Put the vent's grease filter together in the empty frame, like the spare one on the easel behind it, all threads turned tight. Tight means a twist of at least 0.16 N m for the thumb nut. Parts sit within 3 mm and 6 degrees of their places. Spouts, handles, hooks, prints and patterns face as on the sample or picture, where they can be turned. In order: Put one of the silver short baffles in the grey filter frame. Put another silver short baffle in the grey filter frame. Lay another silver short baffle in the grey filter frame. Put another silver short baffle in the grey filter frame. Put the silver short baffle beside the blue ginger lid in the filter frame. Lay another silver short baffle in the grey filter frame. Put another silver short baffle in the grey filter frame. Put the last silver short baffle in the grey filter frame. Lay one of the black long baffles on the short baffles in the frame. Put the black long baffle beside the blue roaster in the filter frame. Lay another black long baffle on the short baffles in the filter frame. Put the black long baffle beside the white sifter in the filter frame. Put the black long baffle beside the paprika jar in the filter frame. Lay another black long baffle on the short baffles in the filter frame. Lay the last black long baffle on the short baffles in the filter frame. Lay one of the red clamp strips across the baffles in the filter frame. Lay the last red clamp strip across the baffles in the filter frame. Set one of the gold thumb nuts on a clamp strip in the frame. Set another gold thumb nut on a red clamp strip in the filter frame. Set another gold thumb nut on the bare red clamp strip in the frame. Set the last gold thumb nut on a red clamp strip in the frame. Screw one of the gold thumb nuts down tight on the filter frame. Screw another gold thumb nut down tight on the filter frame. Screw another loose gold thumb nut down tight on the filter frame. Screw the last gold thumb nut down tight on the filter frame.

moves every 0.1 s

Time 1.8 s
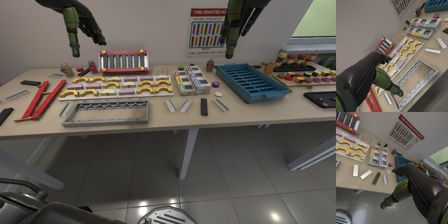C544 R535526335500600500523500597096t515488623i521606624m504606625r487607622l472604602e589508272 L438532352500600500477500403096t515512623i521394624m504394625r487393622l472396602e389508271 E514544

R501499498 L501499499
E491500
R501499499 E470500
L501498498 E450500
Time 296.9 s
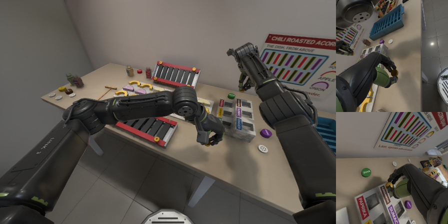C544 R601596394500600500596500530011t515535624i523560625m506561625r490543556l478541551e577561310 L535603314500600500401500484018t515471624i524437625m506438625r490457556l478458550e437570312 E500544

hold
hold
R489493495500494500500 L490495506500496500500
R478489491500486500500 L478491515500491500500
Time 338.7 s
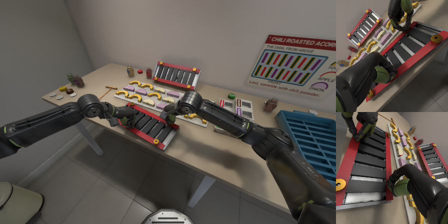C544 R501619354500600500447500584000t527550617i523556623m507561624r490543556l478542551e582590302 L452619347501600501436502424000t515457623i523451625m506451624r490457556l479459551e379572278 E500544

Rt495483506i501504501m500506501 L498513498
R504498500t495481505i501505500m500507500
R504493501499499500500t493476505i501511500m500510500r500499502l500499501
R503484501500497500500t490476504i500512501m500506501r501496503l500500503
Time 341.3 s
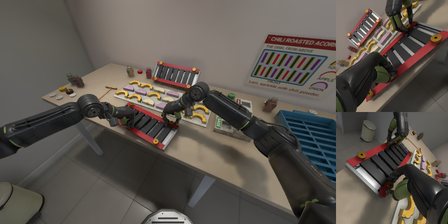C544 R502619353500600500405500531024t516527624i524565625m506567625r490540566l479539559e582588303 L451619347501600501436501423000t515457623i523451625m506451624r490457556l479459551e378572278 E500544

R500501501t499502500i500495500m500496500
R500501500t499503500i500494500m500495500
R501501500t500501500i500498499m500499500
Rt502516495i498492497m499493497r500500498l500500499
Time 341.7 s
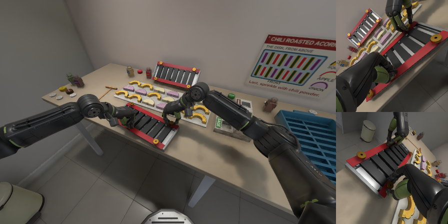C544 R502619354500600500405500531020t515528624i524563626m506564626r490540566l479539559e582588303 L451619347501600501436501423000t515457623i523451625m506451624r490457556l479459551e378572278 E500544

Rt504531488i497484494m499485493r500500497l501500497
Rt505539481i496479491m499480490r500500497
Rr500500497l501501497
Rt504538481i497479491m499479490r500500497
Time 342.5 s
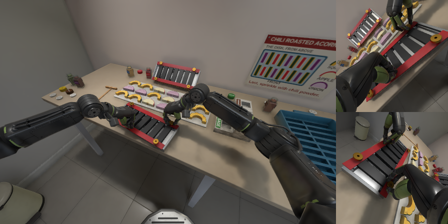C544 R502619354500600500409500542014t516532623i527559625m504562625r490540559l479540553e583589302 L451619347501600502436502423000t515457623i523451625m506451624r490457556l479459551e378572278 E500544

R500501502500519500500
R500501502500521500500
R501500502500520500500r499501499l500501499
R501500503500513500500 L498514499
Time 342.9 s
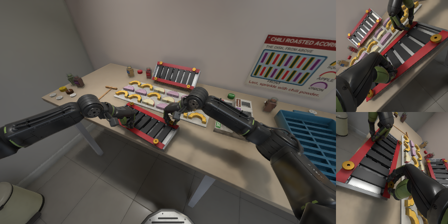C544 R502619353499600500424500565013t510532623i527557624m505564625r490541557l478541552e584590301 L451619347501600502436502423000t515457623i523451625m506451624r490457556l479459551e378572278 E500544

Rt511537481m501478489r500501499l500501499
L498514498
hold
Rt509527489i494487494m494482492r500501499
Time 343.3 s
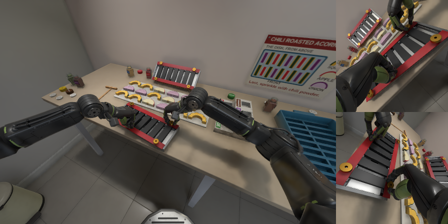C544 R502619354499600500426499567014t511532623i528557624m511565625r490542556l478542551e584590301 L451619347501600502436502423000t515457623i523451625m506451624r490457556l479459551e378572278 E500544

Rt503510497i497496498m497494498r499500500
R501500501t500499500i500501500m501501500r500499500
R501499502t500497500i501503500m502503500
R501496501t500495500i501504500m502504500
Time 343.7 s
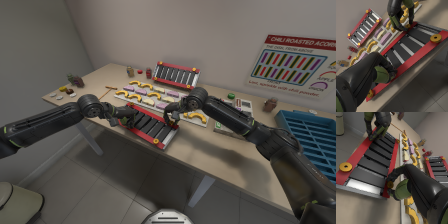C544 R503619354500600500426500567021t511529623i529561625m511568626r490541556l478542551e584590301 L451619347501600502436502423000t515457623i523451625m506451624r490457556l479459551e378572278 E500544

R499485500500498500500t502490500i500513499m500510499r500499502l500498504
R498475497500494500500t503492501i497514500m497507500r500499506l500499503e500485507
R494477491500484500500t503496501i496508501m496502500l501498506
R490486485499474500500t502499501i496501501m496498500
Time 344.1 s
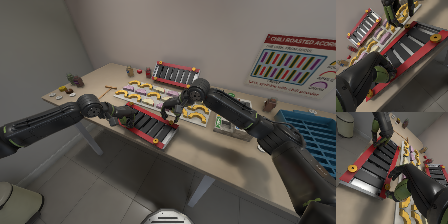C544 R501610351500600500415500553038t514521624i526574625m508574625r490540562l479539556e584585303 L451619347501600502436502423000t515457623i523451625m506451624r490457556l479459551e378572278 E500544

R488493483499469500500r500500502l500500503
R489497483500468500500r500500502l500500502
R489500483500468500500m500499500r500500502l500500502
R488500483500468500500r500500502
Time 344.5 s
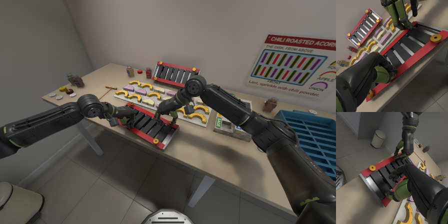C544 R496609343500600500400500507037t514521625i524572625m507573625r490540564l478539559e580584305 L451619347501600502436502423000t515457623i523451625m506451624r490457556l479459551e378572278 E500544

R489500483499468500500r500500502
R489500482499468500500
R489499483500469500500
R489499483500469500500
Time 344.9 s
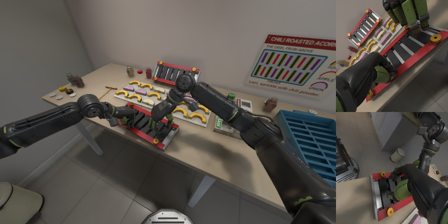C544 R491609335500600500408500460037t514521625i524572625m507572625r490540566l478539559e571584308 L451619347501600501436502423000t515457623i523451625m506451624r490457556l479459551e378572278 E500544

R489500483500469500500
R490501483500470500500
R491502486500474500500
R493505489500479500500e485492504
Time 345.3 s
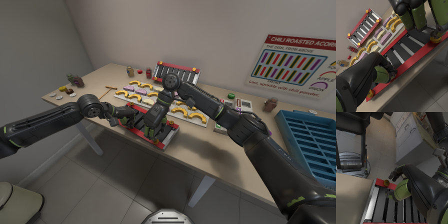C544 R486610328500600501433501426037t514521625i524572625m507572625r490540566l478539559e561582311 L452619347501600502436502423000t515457623i523451625m506451624r490457556l479459551e379572278 E500544

R496510493500487500500e495491503
R499512497499494500500e498497501
R500508499
R500503500
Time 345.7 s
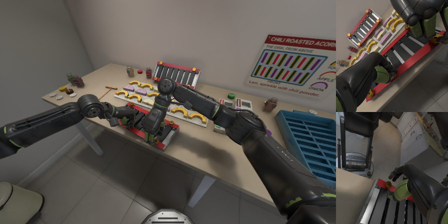C544 R486614327500600500440500420037t514521625i524572625m507572625r490540566l478539559e559580311 L452620347501600502436502423000t515457623i523451625m506451624r490457556l479459551e379572278 E500544

hold
hold
R498502500
R496505499500499500500
R497507499
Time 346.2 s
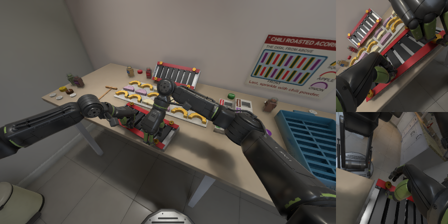C544 R485615326500600500441500420037t514521625i524572625m507572625r490540566l478539559e558581311 L451620347501600502436502423000t515457623i523451625m506451624r490457556l479459551e379572278 E500544

R501508499
R514506499
R521503500
R500501513
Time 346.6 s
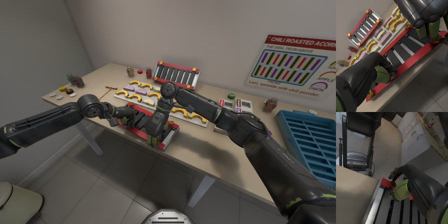C544 R489618326500600500441500419038t514521625i524572625m507575626r490540566l478539559e562583310 L452620347501600502436502423000t515457623i523451625m506451624r490457556l479459551e379572278 E500544

R475501523
R469500508m499493499
R480500485i498494500
R505500473i499498500
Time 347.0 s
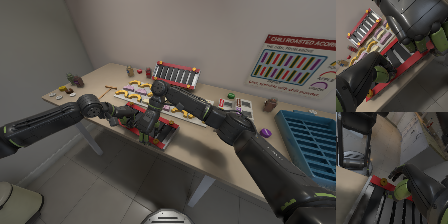C544 R479618327501600500441500419037t514521625i524573626m506572625r490540566l479539559e552582311 L452620347501600501436502424000t515456623i523451625m506451624r490457556l479459551e379572278 E500544

R528500475m500501500e538509495
R533499494t503502500m500501500
R523500514
R494499528
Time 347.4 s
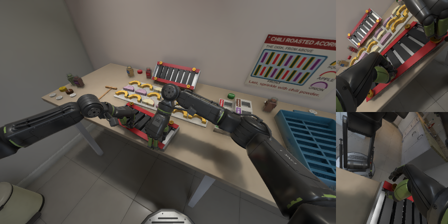C544 R490618325500600500441500420036t515521625i523572626m506573625r490540566l479539559e563583310 L451619347500600502436502423000t515457623i523451625m506451624r490457556l479459551e378572278 E500544

R470500528500500500500
R468500509m499494499
R480500485
R505500472
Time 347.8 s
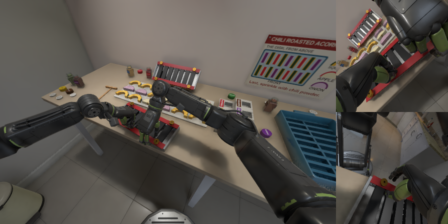C544 R479618327500600500441500419036t515522625i523572626m506572625r490540566l479539559e553582311 L452619347501600502436502424000t515456623i523451625m506451624r490457556l479459551e379572278 E500544

R528499475e537509495
R534500494t503501500e531502497
R523500514t505506500
R495499528t501502500 L498513498
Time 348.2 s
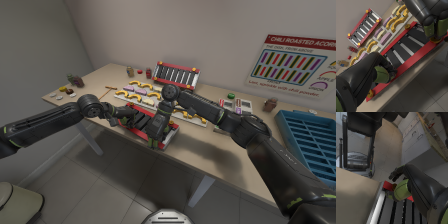C544 R489618325500600501441501420036t515521625i523572626m506572625r490540566l479539559e563583310 L451620347501600502436502423000t515456623i523451625m506451624r490457556l479459551e378572278 E500544

R470500527
R468500508 L498514498
R480500485
R506500473 L498514497
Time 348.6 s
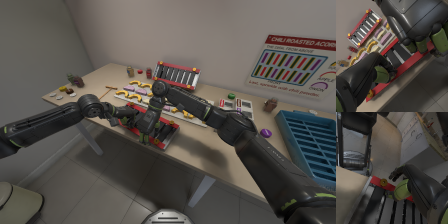C544 R479618327500600500441500419036t515522625i523572626m506572625r490540566l479539559e553582311 L452620347501600502436502424000t515456623i523451625m506451624r490457556l479459551e379572278 E500544

R528500475
R533500494t503501500
R523500513t506506500e514496500
R496500527t502502500e485488506
